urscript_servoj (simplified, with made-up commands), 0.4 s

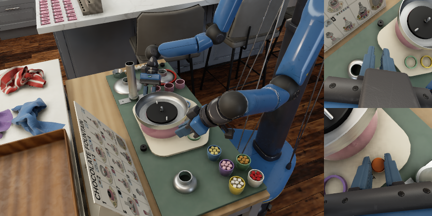R joints 8 11 76 39 -73 105, 572 -150 50, 33 56 -76, 86 -50 1, 27. L joints 20 15 100 39 -96 -59, 582 249 213, 43 -51 -74, -77 -64 0, 16. Torso joints 687. Base. Camera 845 814 835, -25 -72 -64, -93 36 -3
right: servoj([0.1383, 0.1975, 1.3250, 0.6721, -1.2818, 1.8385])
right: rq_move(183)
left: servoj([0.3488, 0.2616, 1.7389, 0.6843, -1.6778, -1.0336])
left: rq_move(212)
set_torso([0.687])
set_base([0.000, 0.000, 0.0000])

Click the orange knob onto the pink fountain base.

right: servoj([0.1367, 0.2158, 1.2626, 0.6766, -1.2507, 1.8149])
right: rq_move(255)
left: servoj([0.3451, 0.2683, 1.7264, 0.6813, -1.6739, -1.0332])
set_base([0.000, 0.000, -0.0001])
